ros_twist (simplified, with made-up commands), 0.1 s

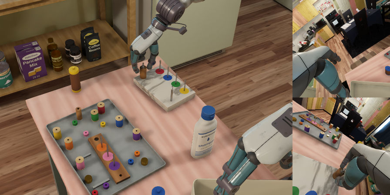R 499 -623 959, 3 0 -100, 100 -2 3, 19, tips 22 31 153, 23 85 155, 9 55 85. L 687 158 1330, 0 0 -100, -100 0 0, 119, tips 22 14 152, 30 -130 154, 6 -130 154. Base. Camera 1052 411 1886, -35 -64 -68, -88 47 2

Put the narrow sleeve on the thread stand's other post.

right_twist: {linear: {x: 0.000, y: 0.000, z: 0.055}, angular: {x: 0.00, y: 0.00, z: 0.00}}
right_gripper: {position: 0.018}
right_thumb: {thumb_x: -0.002, thumb_y: 0.009, thumb_z: 0.000}
right_index: {index_x: 0.000, index_y: 0.000, index_z: 0.000}
right_middle: {middle_x: 0.000, middle_y: -0.005, middle_z: 0.020}
left_twist: {linear: {x: 0.000, y: 0.000, z: 0.000}, angular: {x: 0.00, y: 0.00, z: 0.00}}
left_gripper: {position: 0.119}
left_thumb: {thumb_x: 0.000, thumb_y: 0.000, thumb_z: 0.000}
left_index: {index_x: 0.000, index_y: 0.000, index_z: 0.000}
left_middle: {middle_x: 0.000, middle_y: 0.000, middle_z: 0.000}
cmd_vel: {linear: {x: 0.000, y: 0.000}, angular: {z: 0.00}}
